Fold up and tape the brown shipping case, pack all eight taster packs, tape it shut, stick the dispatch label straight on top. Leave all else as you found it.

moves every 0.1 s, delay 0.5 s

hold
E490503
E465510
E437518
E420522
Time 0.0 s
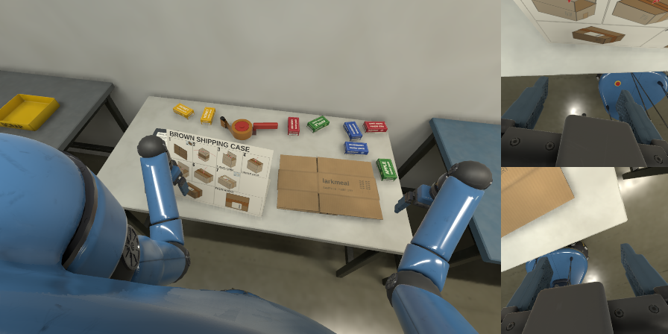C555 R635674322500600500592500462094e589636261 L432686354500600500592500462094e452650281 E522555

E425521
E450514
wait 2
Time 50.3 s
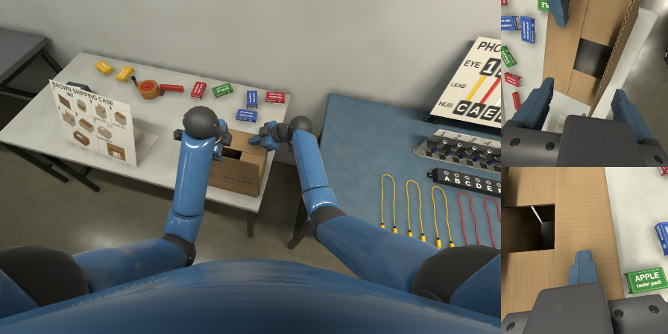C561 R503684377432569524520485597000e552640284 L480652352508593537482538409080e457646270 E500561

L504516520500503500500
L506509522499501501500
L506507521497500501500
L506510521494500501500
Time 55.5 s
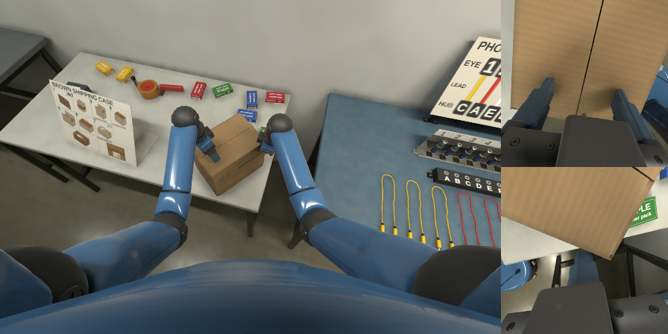C561 R517693378486596525528480594000e546639286 L465685366514598514570500429079e451642280 E500561

R497500510 L504507498500494500500
L502507498
hold
R500500501
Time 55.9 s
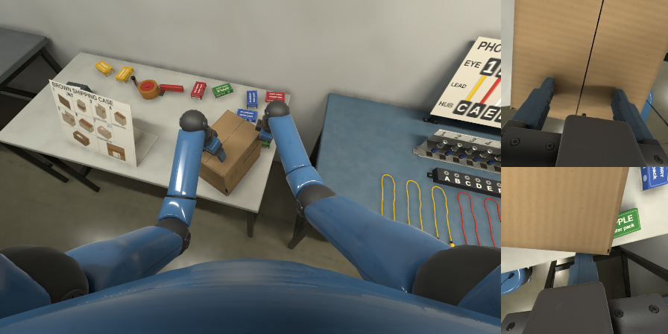C561 R515693390486596525528480594000e543631298 L469686364509598517587500451079e453643277 E500561

R500499501
R500493501
R499486501 L501506498
R499477501 L501500498
R500470501 L501492498
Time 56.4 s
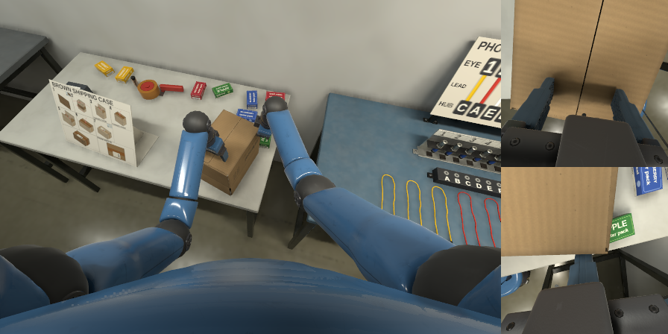C561 R515693392486596526528479594000e542629300 L470686364508598517590500456079e454644277 E500561

R500469500 L501480499
R500472499 L501472499
R500471499 L501470499
R500468500 L500471499
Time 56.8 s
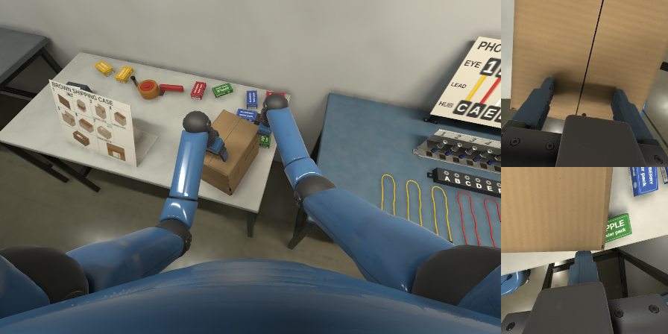C561 R514686392486596526528479594000e542629299 L470685364508598517590500456080e454644276 E500561

R500467500 L500466500503500499500
R500470500 L500462502505500499500
R500482500 L500475501503500499500
R500494500
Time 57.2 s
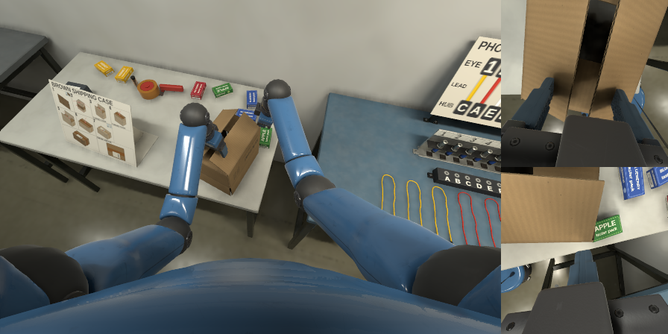C561 R515673392486596526528479594000e542629300 L470674363508598517590500455080e454643279 E500561

hold
L500500500
hold
B502502502
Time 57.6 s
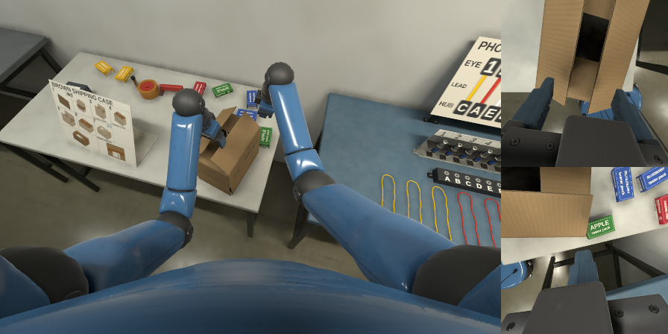C561 R515661392486596526528479594000e542627302 L470660364509597522589501455080e454641281 E500561

B506507507
B510512512
B513516516
B517520520
B520525524
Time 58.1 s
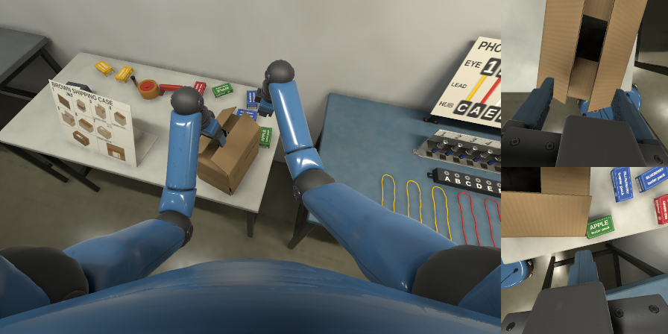C561 R515661392486596526528479594000e541626303 L470660364510597522590501455080e454641281 E500561

B523529528
B525531531
B527534534
B528536536
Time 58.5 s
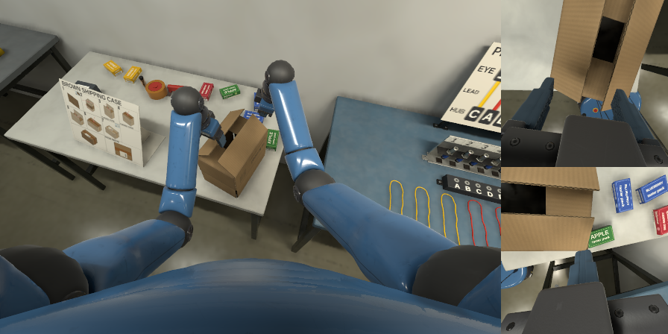C561 R514661392486596526528479594000e539627304 L470660364509597522590502455080e452641282 E500561

L499500500 B530538537
B530538538
B531539539
B531539538
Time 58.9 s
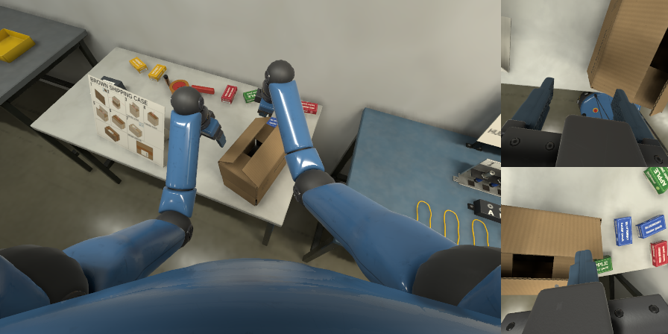C561 R514661392486596526528479594000e538626304 L470660364510597522590501455080e451641282 E500561

B529537536
B528535535
B527534533
B525531531
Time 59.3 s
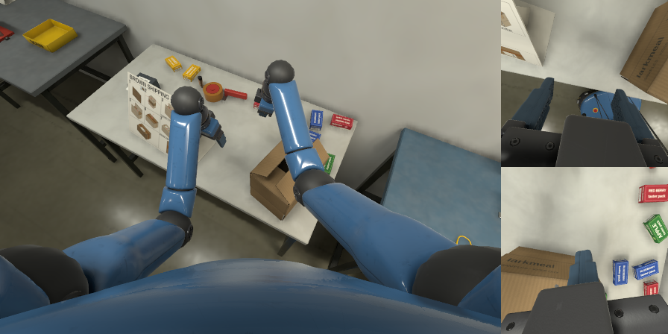C561 R515661392486596526528479594000e538626304 L470660364510597522590501455080e451641282 E500561

B521527528
B519523523
B516520519
B512515515
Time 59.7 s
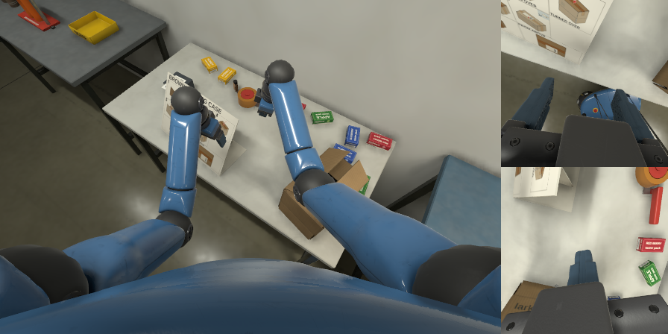C561 R515661392486596526528479594000e539626304 L470660364510597522590501455080e452641282 E500561

B508510511
B505505506
B502502502
B502501501
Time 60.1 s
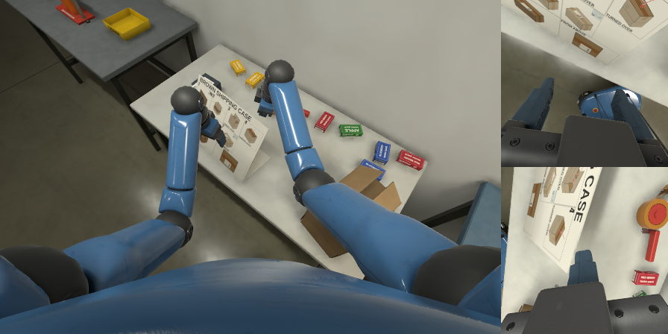C561 R515661392486596525528479594000e541626303 L470660364510597522590501455080e454641281 E500561

B505501504
B508501506
B511502508
B514503510
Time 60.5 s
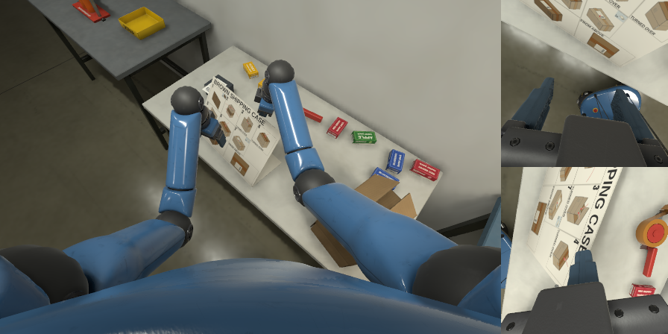C561 R515661392486596526528479594000e543626302 L470660364510597522590501455080e455641281 E500561

B516503512
B518504514
B520504516
B522504517
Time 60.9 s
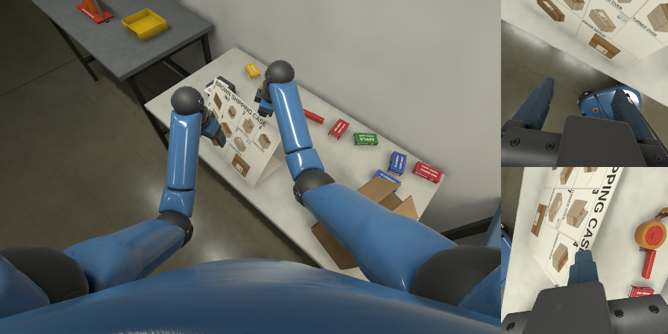C561 R514661392486596526528479594000e541627304 L470660364510597522590501455080e453641283 E500561

B524505518
B526506520
B527506522
B529506523
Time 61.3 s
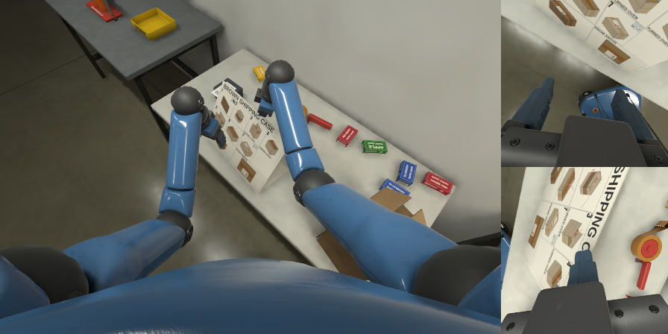C561 R515661392486596526528479594000e541626304 L470660364510597522590501455080e454641282 E500561

B530507524
B532507525
B532507525
B533507525
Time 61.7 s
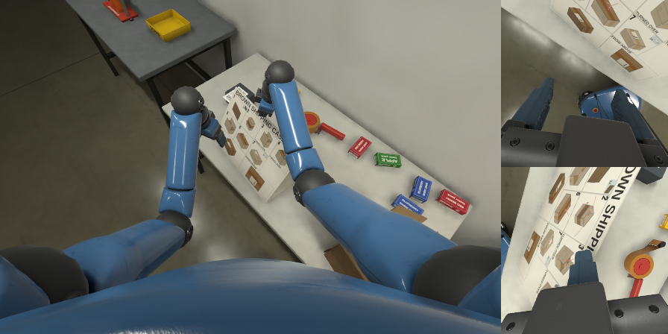C561 R514661392486596526528479594000e541627304 L470660364510597522590501455080e453641283 E500561

B533507526
B533507526
B533507526
B533507525
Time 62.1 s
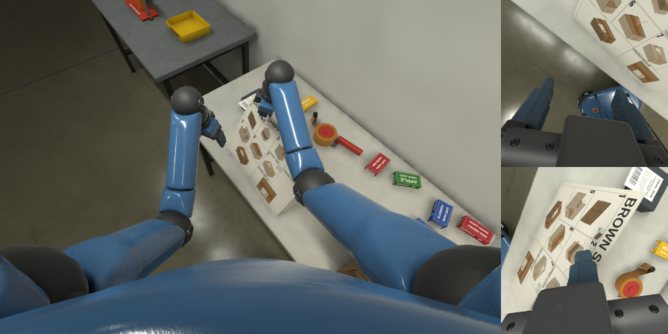C561 R515661392486596526528479594000e542626302 L470660364510597522590501455080e454641281 E500561

B532507525
B531507524
B530507524
B529507523
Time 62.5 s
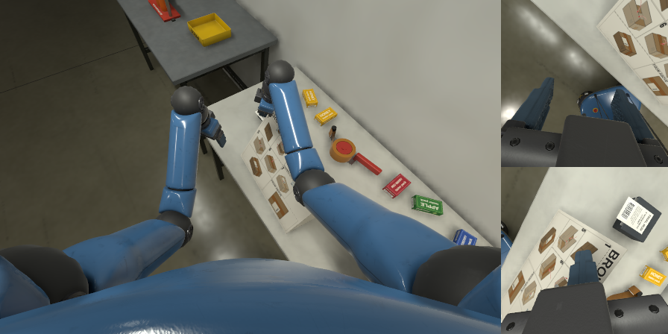C561 R515661392486596526528479594000e542626302 L470660364510597522590501455080e454641281 E500561

B528506522
B526505520
B524505519
B522505517
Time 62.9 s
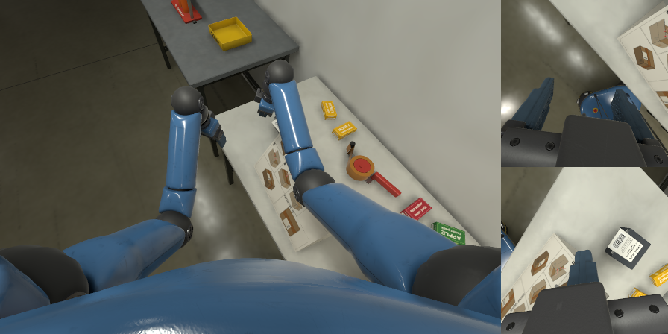C561 R515661392486596526528479594000e541626304 L470660364510597522590501455080e453641282 E500561

B521504516
B518503514
B516503512
B513503510
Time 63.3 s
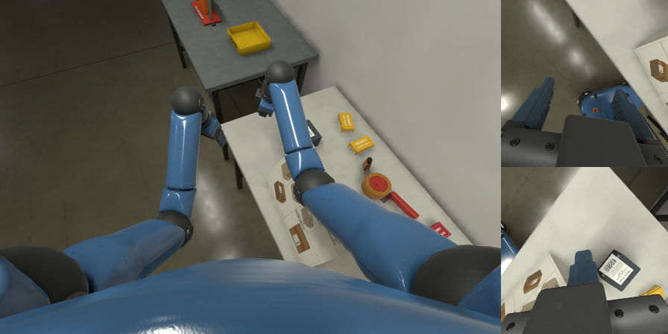C561 R515661392486596526528479594000e541626303 L470660364510597522590501455080e454641282 E500561

B510502508
B508502506
B506501504
hold
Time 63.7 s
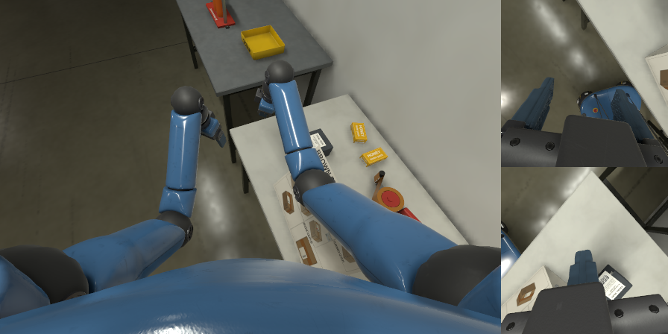C561 R515661392486596526528479594000e541626303 L470660364510597522590501455080e454641282 E500561

hold
hold
hold
hold
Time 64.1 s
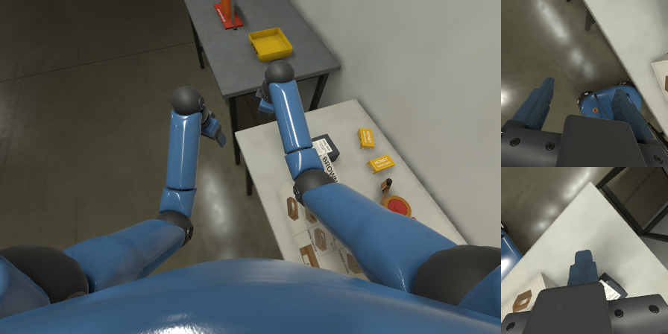C561 R515661392486596526528479594000e542626302 L470660364510597522590501455080e454641281 E500561

hold
hold
R500503500 L500503500
R500509500e500509500 L500509499e500509500
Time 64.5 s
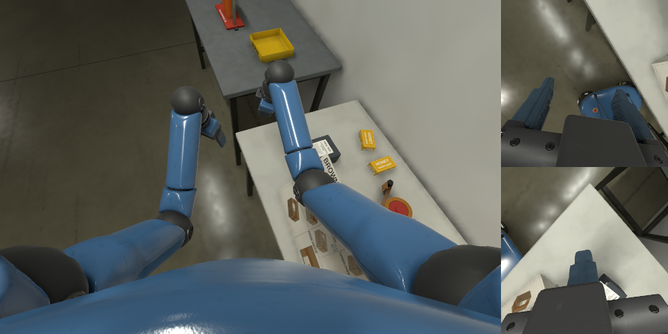C561 R515661392486596526528479594000e542626302 L470660364510597522590501455080e454641281 E500561

R500517499e500518500 L500517499e500518500
R500523499e500522499 L500523500e500522499
R500523501e500521499 L500523501e500521499
R500523501e500521500 L500523500e500521499
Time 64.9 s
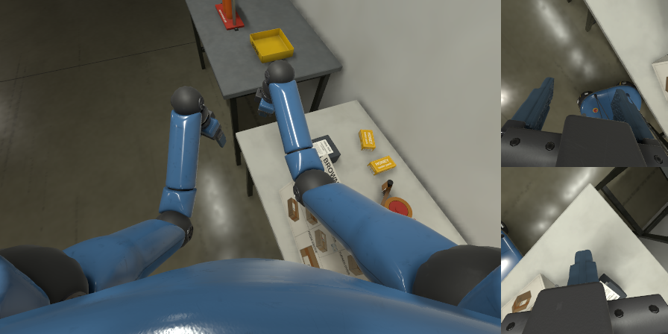C561 R515661392486596526528479594000e542627302 L470660364510597522590501455080e454641281 E500561

R500520500e500520500 L500521499e500521500
R500519499e500520500 L500520499e500520500
R500518499e500520500 L500518499e500520500
R500514499e500519501 L500514500e500519503
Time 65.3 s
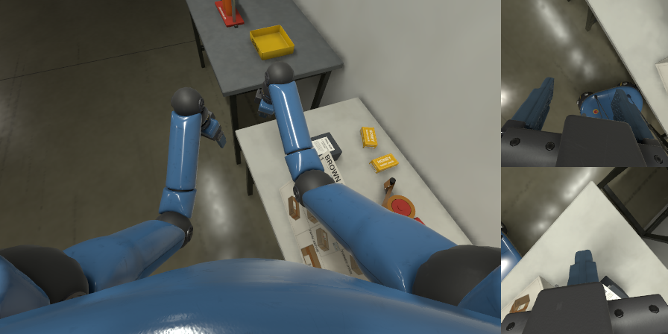C561 R514662392486596526528479594000e542628302 L470662364510597522590501455080e454643281 E500561

R500506500e500512501 L500506500e500511503
hold
hold
hold
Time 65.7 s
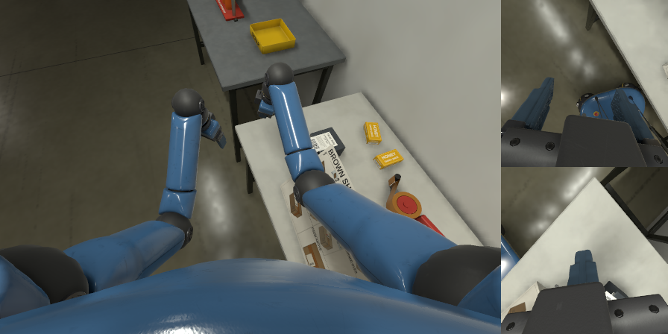C561 R515663392486596526528479594000e542628302 L470662364510597522590501455080e454643280 E500561

hold
R521491494499502500510
R542482488499504501518
R549478486499505501500
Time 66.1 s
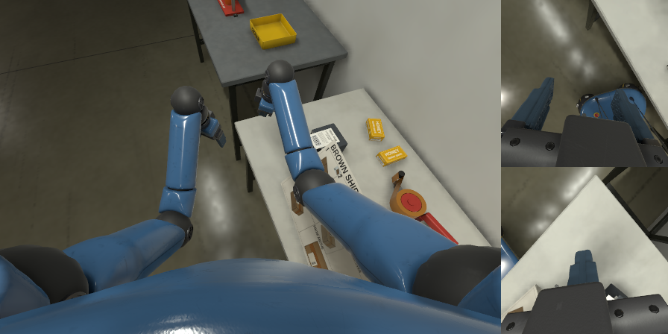C561 R515661392486596526528479594000e542626302 L470660364510597522590501455080e454641281 E500561

R549479486499505501526
R549478486499505501500
R548479486499505501518
R547479487504506501500
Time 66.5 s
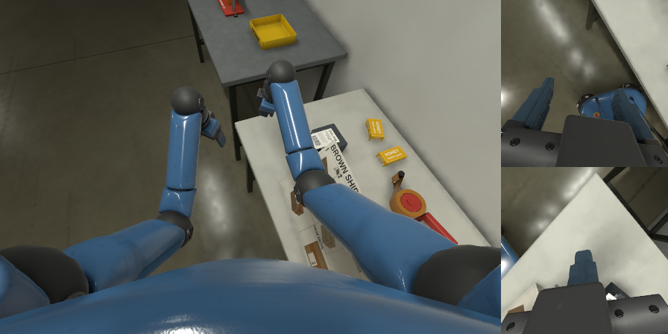C561 R524657389486596526531480593000e546629301 L470660364510597522590501455080e455641281 E500561

R548478489509506501508
R549477489511506500500
R548477489511507500509
R548478488509507500500
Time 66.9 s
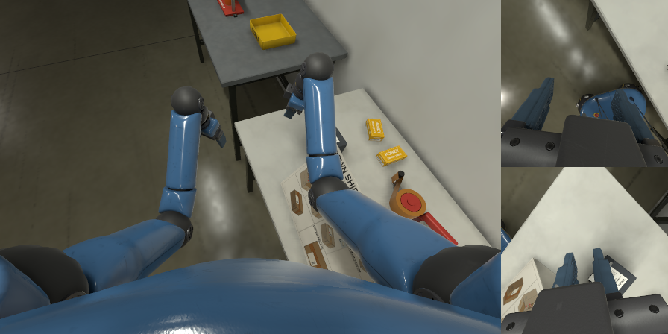C561 R542648384486596526538481591033e555631299 L470660364510597522590501455080e454641281 E500561

R548478489509507499507
R548479489508507499500
R548479489507507499500
R549479488507507498500
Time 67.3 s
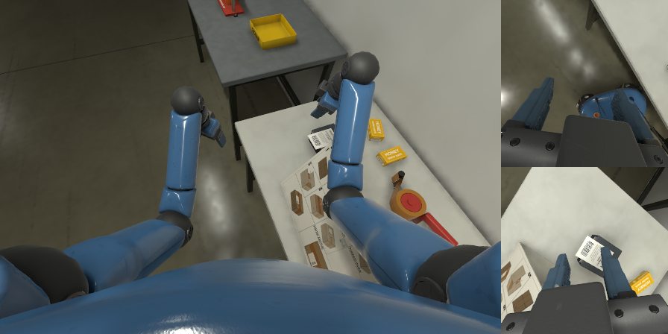C561 R564639379488591540546470583050e564635292 L470660364510597522590501455080e454641281 E500561

R549480486506507497500
R550483483505507497500
R550487481504506497500
R549491479503506497500
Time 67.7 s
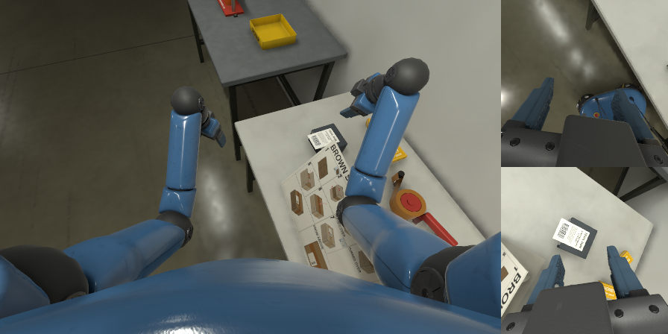C561 R588628373495584554555458572060e573636289 L470660364510597522590501455080e454641281 E500561

R549494477501507498500
R548497475500507498500
R548499474499507497500
R548500474499507497500
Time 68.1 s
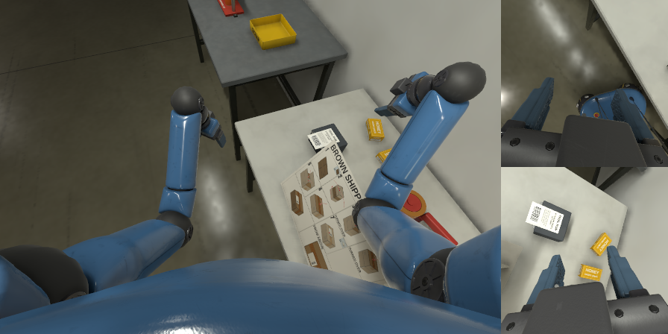C561 R608621367503580560560451563060e582635286 L470660364510597522590501455080e454641281 E500561

R548500473498506498500
R547501473497506498500
R547501473496506498500
R546504472495506499500
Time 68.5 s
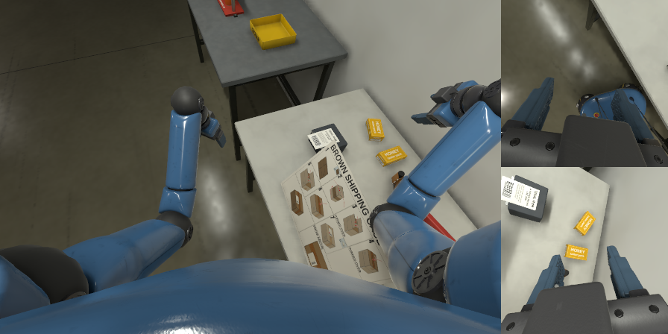C561 R632619355513579560564447555060e591634282 L470660364510597522590501455080e454641281 E500561

R543509471494506501500
R536520470493505503500
R528532470492504505500
R517542472491503507500
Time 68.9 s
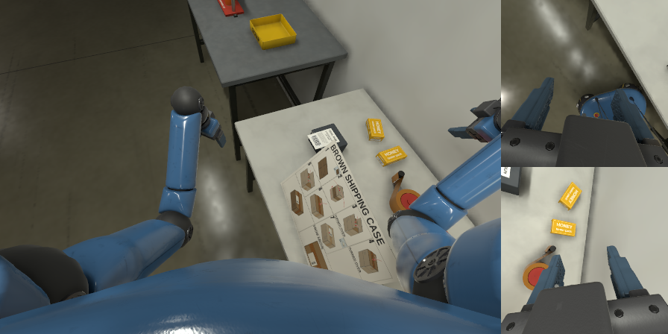C561 R651619344520580556567447552060e600631277 L470660364510597522590501455080e454641281 E500561

R506547475490502509500
R501550478490502511500
R499551479490502512500
R498550479490501513500
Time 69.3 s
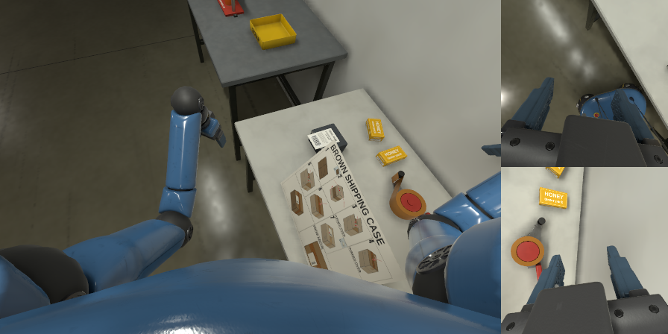C561 R669626331521586546573455551060e606629272 L470660364510597522590501455080e454641281 E500561

R498549478490501514500
R499549479492502511500
R500549480495504506500
R500549480498505503500
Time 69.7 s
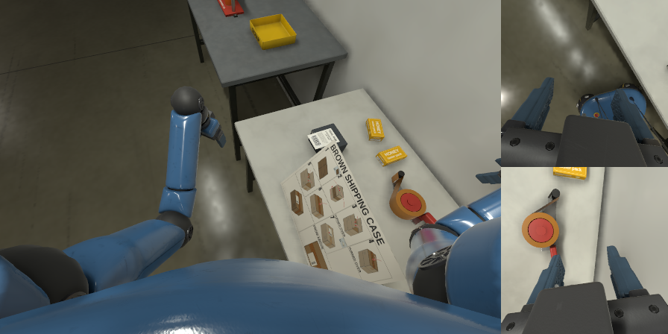C561 R672648320508594533580475554060e606631269 L470660364510597522590501455080e454641281 E500561

R500549481499504501500
R501550485499504500500
R500548491499503500500
R500529496
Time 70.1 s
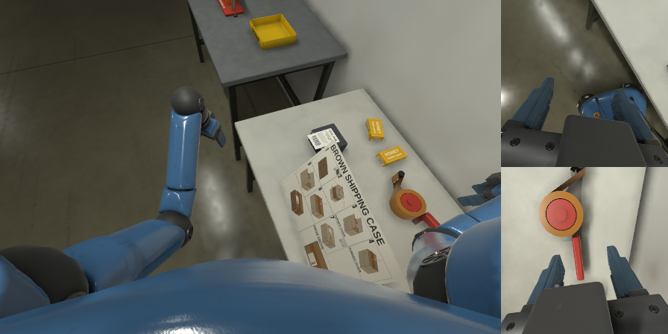C561 R671670311491598520584497554060e606632266 L470660364510597522590501455080e454641281 E500561

R501508499
hold
hold
hold
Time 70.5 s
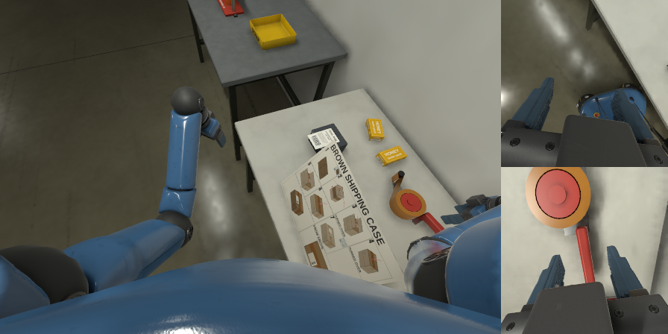C561 R672693304489598519588500548060e604634263 L470660364510597522590501455080e454641281 E500561

hold
L500499499
L500499498
hold
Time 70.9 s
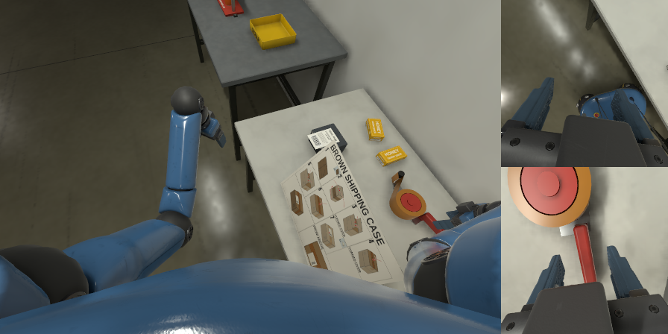C561 R672698303490598519588500548060e604634262 L470660364510597522590501455080e454641281 E500561

hold
R496513506500500500497
R492527512
R494532510
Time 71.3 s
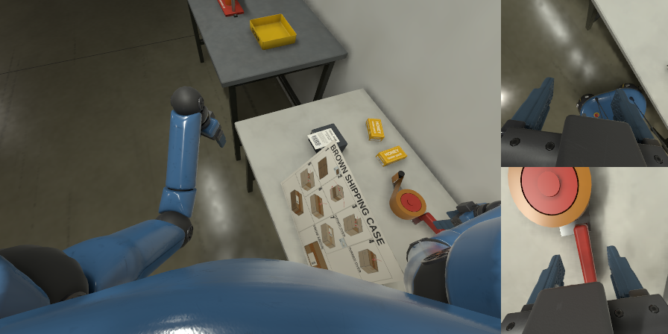C561 R672698303490598519588500548060e604634262 L470660363510597522590501455080e454641281 E500561

R497530505
R499524502
R500515500
R500506500
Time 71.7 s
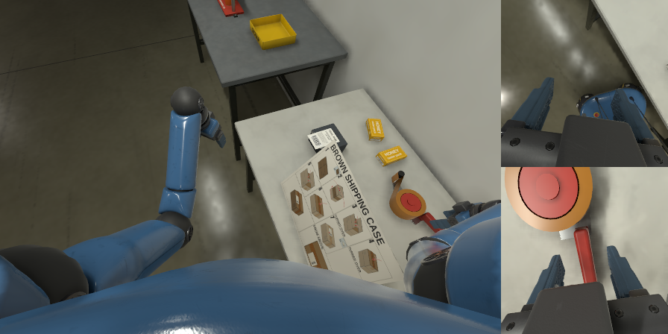C561 R670704306489598518588501548060e604634264 L470660363510597522590501455080e454642281 E500561

hold
R500500500
R500500500500499500460
R500500499500499500460
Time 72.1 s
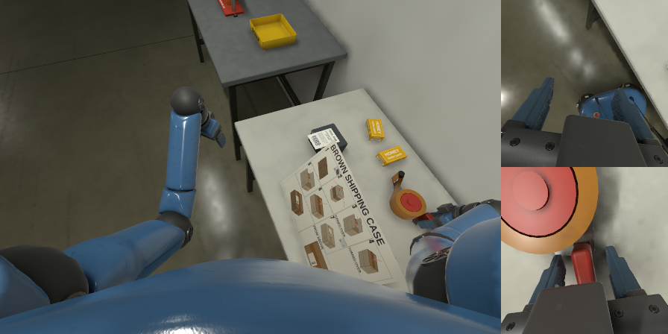C561 R669715307489598518588500548057e606632265 L470660363510597522590501455080e454642281 E500561

R500500499500500500460
hold
R500499500500500500460
R500499500500500500469
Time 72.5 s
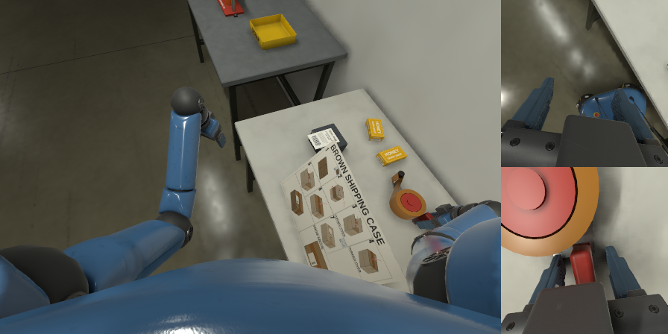C561 R669715307489598518587500549057e606632265 L470660363510597522590501455080e454642281 E500561

hold
hold
hold
hold
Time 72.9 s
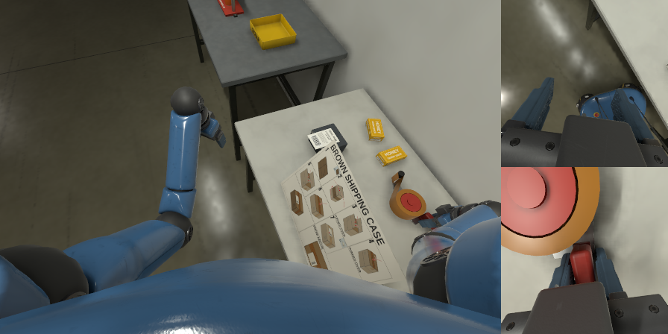C561 R669715307489598518587500549026e606632265 L470660363510597522590501455080e454642281 E500561

hold
R500495500
R500491500
R499485500
R499479500
R500476500
R499478500
R499486500
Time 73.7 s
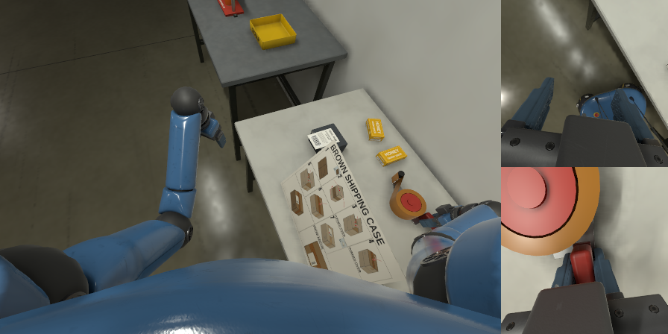C561 R669714307490598518587500549026e605633265 L470660363510597522590501455080e454642281 E500561

R500495500
hold
hold
R496493504500502503500 L520490497502501499500
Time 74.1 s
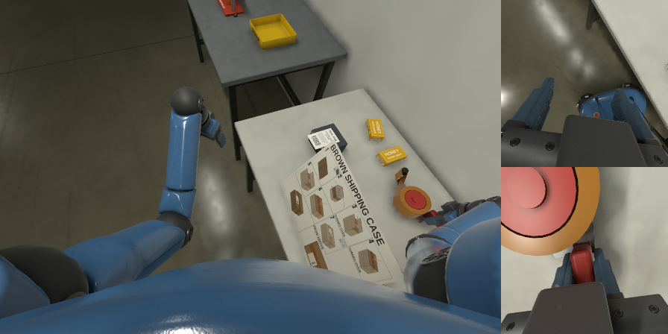C561 R669706307490598518587500549026e603634264 L470660363510597522590501455080e454642281 E500561

R492487510498505505500 L541481495504501497500
R489482517496508506500 L549479494505501497500
R486478522494510509500 L550479495505502497500
R481471527492512511500 L549479495505502496500
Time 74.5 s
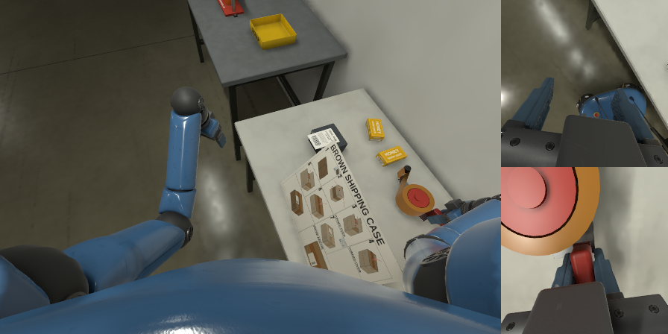C561 R669704307490598518587500549026e603634264 L470660363510597522590501455080e454641281 E500561

R478465532491514512500 L548479495504501496500
R476463535490516513500 L548479494503502497500
R476463536491516513500 L547479494503502497500
R477463536495517509500 L547479494502501497500
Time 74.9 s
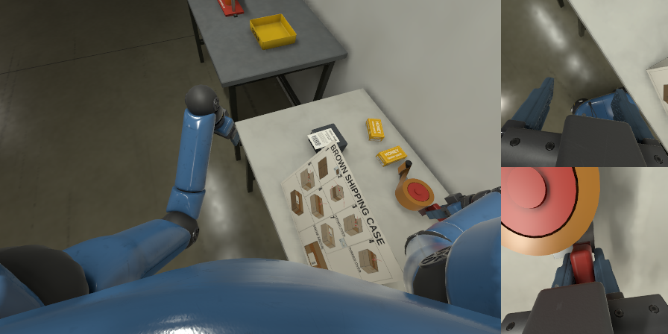C561 R664697314483598512592511538026e604632269 L490651361514595529589501454080e461641282 E500561

R478463537499520505500 L545480494502501498500
R478465539503522503500 L527487495
R477466540506523503500 L507496497500501499500
R471468539505522507500 L499499499500501499500
